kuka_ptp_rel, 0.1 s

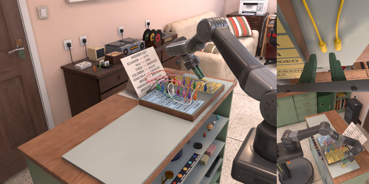R joints 30 71 37 -20 104 -31, 521 -422 52, -62 -2 -79, 4 -100 0, 22. Torso joints 464. Base. Camera 38 799 562, 56 -71 -43, -80 -60 -4

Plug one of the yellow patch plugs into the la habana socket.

PTP_REL {A1 -0.01, A2 0.40, A3 0.24, A4 -0.08, A5 -0.61, A6 -0.03}
